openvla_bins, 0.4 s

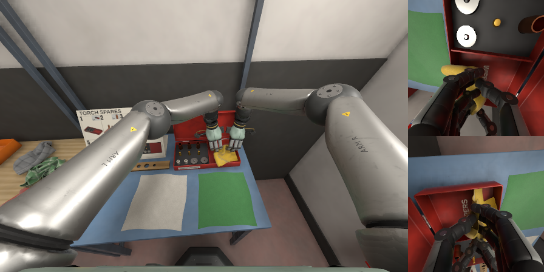R 152 66 758, -15 80 58, 9 59 -80, 1, tips 0 -8 145, 23 -1 145, 0 10 148, -23 1 146. L 68 68 753, 18 78 60, -9 -59 80, 0, tips 0 8 144, 23 6 144, 0 -9 148, -23 4 144. Base. Head 0 45. Camera 672, 0 -70 -71

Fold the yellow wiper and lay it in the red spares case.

127 125 146 138 126 129 0 128 128 128 128 128 128 128 128 128 128 128 128 127 125 146 138 128 129 0 128 128 128 128 128 128 128 128 128 128 128 128 128 128 128 128 128
